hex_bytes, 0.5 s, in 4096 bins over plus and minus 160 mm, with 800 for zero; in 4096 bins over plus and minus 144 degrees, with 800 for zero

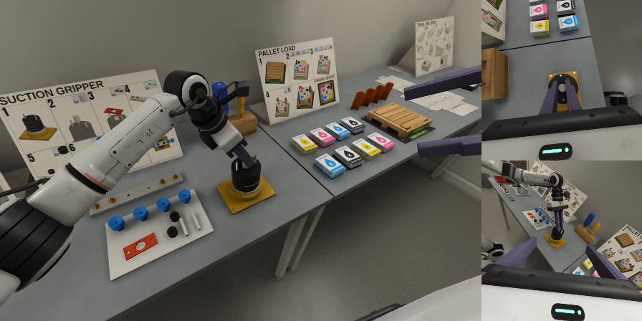R 296 188 300, -79 51 34, 29 -18 94, 128. L 17 388 412, 43 87 25, 49 1 -87, 18. Base. Camera 521, 0 69 72, 100 0 0

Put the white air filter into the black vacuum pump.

8008008008008008000007E47FD827800800800FFB800800800
